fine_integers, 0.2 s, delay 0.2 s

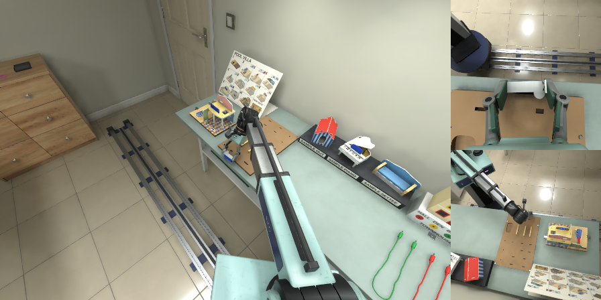R 636 237 27, -45 35 -82, 61 80 0, 61. Base. Camera 31 180 789, 64 8 -77, 13 -99 0
63611,23714,2713,-8151,-24187,-2620,6093,0,0,0

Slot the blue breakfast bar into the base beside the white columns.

64093,23978,4677,-8396,-24247,-3078,5110,21,13,-1
